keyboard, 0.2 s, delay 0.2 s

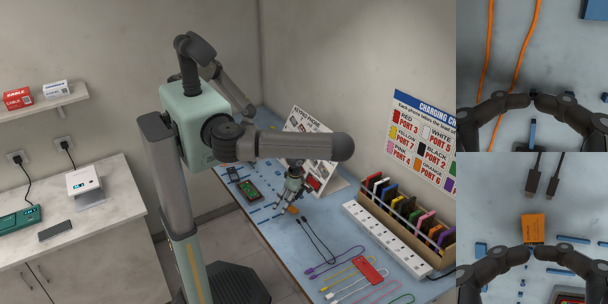R 179 1142 1167, -1 100 0, -77 -1 -64, 2, tips 0 -11 129, 23 103 129, 0 9 130, -23 103 129. L -6 1207 1541, 0 100 1, 42 1 -91, 3, tips 0 11 129, 23 -90 138, 0 -9 131, -23 -92 138. Base. Camera 2066, -6 59 81, 99 10 0

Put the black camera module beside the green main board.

L> d1 r12 x2 index 0 1 1 ring 0 -2 -1
